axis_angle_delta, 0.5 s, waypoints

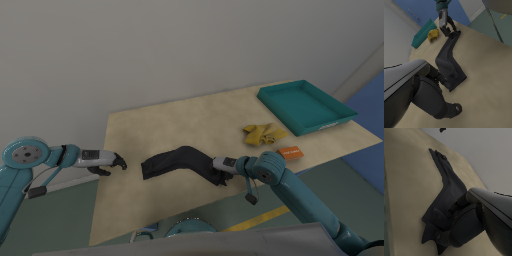R 330 -130 816, 3 3 -100, 64 77 4, 22, tips 15 19 124, 15 69 126, 6 44 74. L 349 256 885, 1 -3 -100, -30 95 -3, 25, tips 15 -19 124, 15 -74 125, 7 -44 74. Base. Head -5 51. Camera 149 -6 1345, 63 -5 -77, -8 -100 0

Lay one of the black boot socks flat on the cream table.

right position: 0.4 0.5 -0.2; rotation: 0.71 0.63 -0.30 0.1; gripper: 1.1; thumb: 0.0 0.7 0.0; index: 0.0 -1.0 0.0; middle: 0.0 0.0 0.0
left position: 0.0 0.0 0.0; thumb: 0.0 0.0 0.0; index: 0.0 0.0 0.0; middle: 0.0 0.0 0.0
base: 0.0 0.0 0.0
